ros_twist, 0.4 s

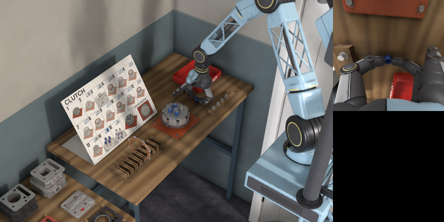R 665 -149 14, 8 0 -100, 100 4 8, 13, tips 0 -20 157, 30 107 171, 0 16 160, -30 95 176. Base. Camera -359 1367 1486, 48 -60 -65, -78 -63 1

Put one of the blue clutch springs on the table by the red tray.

twist: {linear: {x: 0.000, y: 0.000, z: -0.001}, angular: {x: 0.00, y: 0.00, z: 0.00}}
gripper: {position: 0.011}
thumb: {thumb_x: 0.000, thumb_y: -0.007, thumb_z: 0.004}
index: {index_x: 0.000, index_y: 0.000, index_z: 0.000}
middle: {middle_x: 0.000, middle_y: 0.015, middle_z: 0.008}
ring: {ring_x: 0.000, ring_y: 0.000, ring_z: 0.000}
cmd_vel: {linear: {x: 0.000, y: 0.000}, angular: {z: 0.000}}
